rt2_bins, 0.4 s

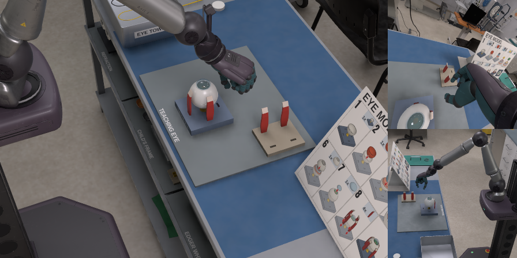R 576 -187 172, 7 12 -99, 84 -55 -1, 20, tips 15 22 124, 15 72 126, 6 43 74, -10 40 66, -21 39 60. Base. Camera 33 -1201 1295, 26 61 -75, 92 -39 -1

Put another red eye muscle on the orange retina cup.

0 166 100 116 128 127 213 202 128 128 128 128 128 128 128 128 128 128 128 128 128 128 128 128 128 128
